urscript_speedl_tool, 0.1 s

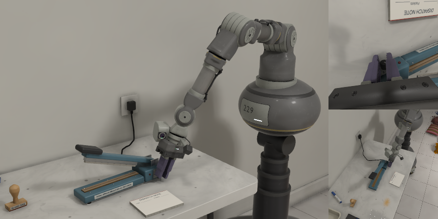R -11 674 1405, -36 93 -12, -72 -35 -60, 18. Camera 706, 0 30 95, 100 0 0

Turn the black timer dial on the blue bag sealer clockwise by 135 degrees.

speedl(in_tool([0.003, 0.007, -0.003, -0.66, -0.04, 0.07]), a=5)
rq_move(255)
